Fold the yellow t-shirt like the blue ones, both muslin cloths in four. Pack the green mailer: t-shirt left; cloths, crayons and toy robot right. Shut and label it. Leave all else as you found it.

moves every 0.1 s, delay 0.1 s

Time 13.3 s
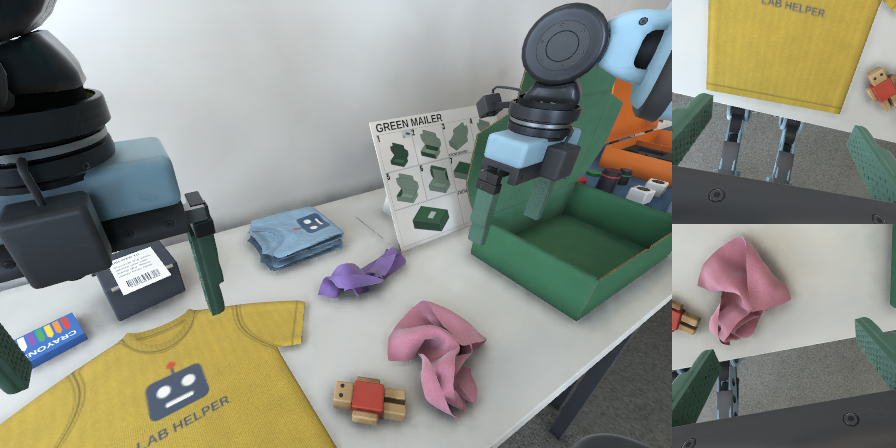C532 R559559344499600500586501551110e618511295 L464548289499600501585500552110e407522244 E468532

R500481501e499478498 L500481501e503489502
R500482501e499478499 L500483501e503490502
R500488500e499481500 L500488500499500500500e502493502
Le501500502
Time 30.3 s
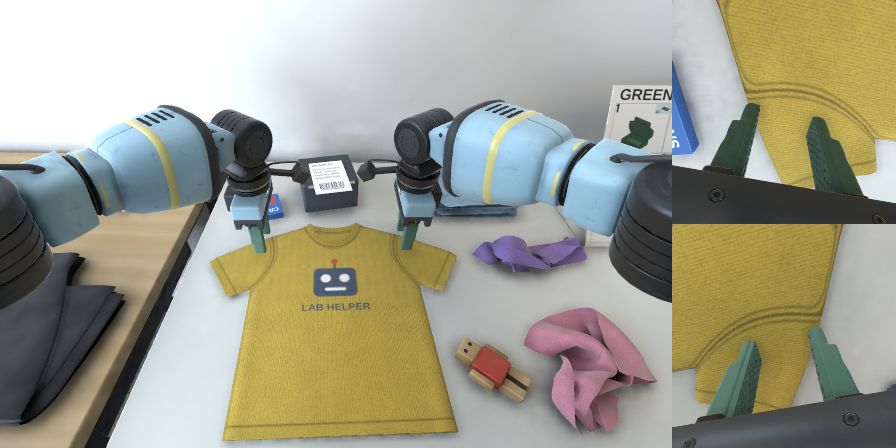C543 R534616362500600500501500600040e572546296 L466615360500600500500500400040e424549297 E500543

R500509500 L500509501
R500505500 L500505501
hold
hold
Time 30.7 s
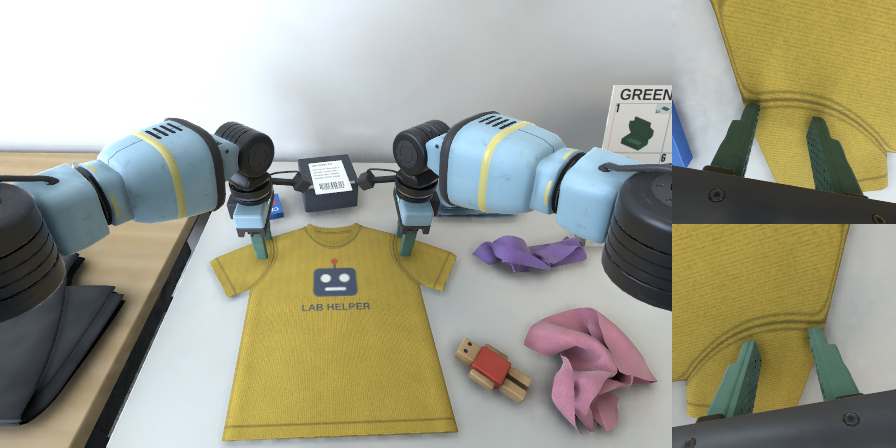C543 R534619362500600500501500600040e572548296 L466620361500600500499500400040e425552297 E500543

hold
R500501500
R500502500 L500502500
R500503500 L500503500
R500503500 L500504499
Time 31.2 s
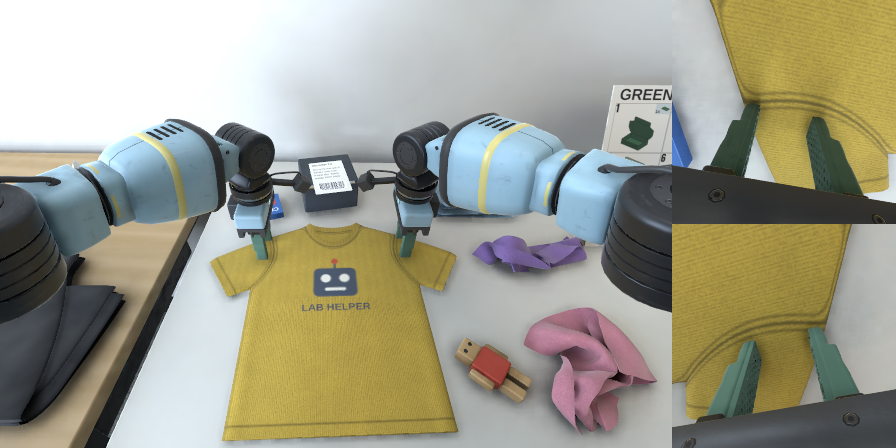C543 R534620362500600500501500600040e572548296 L466620361500600500499500400040e425552297 E500543

R500504500 L500503500
R500504500 L500504500
hold
hold
R500504500500500499493 L500504500500500500493
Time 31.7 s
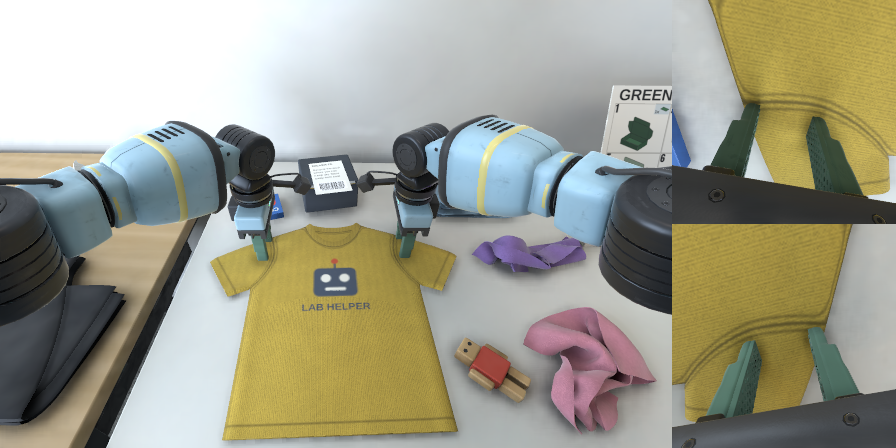C543 R534620362500600500501500600040e571549297 L466620361500600500499500400040e425553297 E500543

hold
L500503500
hold
R500503501500500500493 L500504501500500500494
